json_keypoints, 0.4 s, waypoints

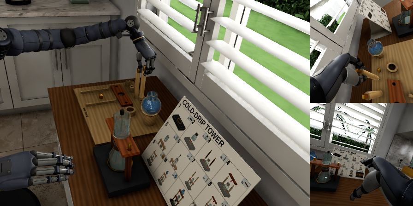R 579 -166 1040, 30 61 -73, 77 30 57, 96, tips 15 -12 123, 21 106 124, 4 106 125, -13 107 122, -28 104 102. L 549 586 957, 0 0 -100, -94 35 0, 14, tips 15 -33 125, 24 -61 125, 6 -62 126, -10 -43 56, -21 -41 54. Base. Camera 916 -548 1562, -21 81 -55, 94 31 10
{"right": {"points": [542.7, -238.9, 1128.2, 534.2, -183.2, 1007.4, 623.0, -147.9, 1073.2], "thumb": [15.0, -12.0, 123.1], "index": [21.1, 105.7, 124.2], "middle": [4.0, 106.3, 125.3], "ring": [-12.5, 106.7, 121.6], "little": [-28.1, 104.4, 102.2]}, "left": {"points": [549.2, 585.8, 1077.5, 533.0, 591.5, 957.5, 565.1, 579.7, 957.4], "thumb": [15.2, -32.7, 124.7], "index": [24.3, -61.3, 125.3], "middle": [6.4, -62.4, 125.5], "ring": [-10.1, -43.2, 56.0], "little": [-21.1, -40.6, 53.8]}, "base": [0.0, 0.0, 0.000]}

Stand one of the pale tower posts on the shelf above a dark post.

{"right": {"points": [542.4, -239.4, 1128.3, 533.9, -183.7, 1007.5, 622.7, -148.4, 1073.3]}, "left": {"points": [549.2, 584.2, 1098.2, 539.0, 588.0, 978.3, 557.7, 581.0, 978.1], "thumb": [16.1, -46.8, 120.4], "index": [22.9, -55.0, 123.2], "middle": [6.1, -54.9, 122.5], "ring": [-10.0, -42.8, 55.8], "little": [-20.4, -40.5, 54.5]}, "base": [-0.1, 0.0, 0.000]}
